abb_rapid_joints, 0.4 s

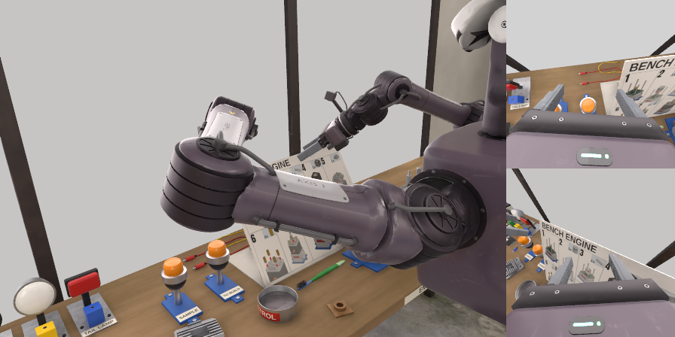R joints 87 47 -62 116 -67 -20 -62, 567 -53 289, 68 45 -58, 55 -83 0, 69. L joints 138 62 -124 112 -58 0 -53, 582 253 249, 63 -15 -76, -25 -97 -1, 100. Torso joints 663. Base. Camera -197 699 618, 76 -56 -33, -61 -79 -6
T_ROB_R: MoveAbsJ [87.2,47.1,-61.9,116.2,-67.4,-20.3,-61.8], vmax, fine, tool0;
T_ROB_R: g_MoveTo 68.6;
T_ROB_L: MoveAbsJ [138.2,61.5,-123.9,112.5,-57.5,-0.4,-53.5], vmax, fine, tool0;
T_ROB_L: g_MoveTo 99.9;
Set_torso [662.5];
Set_base [0.0,0.0,0.0];

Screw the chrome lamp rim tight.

T_ROB_R: MoveAbsJ [87.2,47.0,-62.0,116.2,-67.4,-20.4,-61.9], vmax, fine, tool0;
T_ROB_L: MoveAbsJ [139.9,66.4,-120.8,117.5,-53.9,-8.8,-51.4], vmax, fine, tool0;
Set_base [-0.1,0.0,0.0];
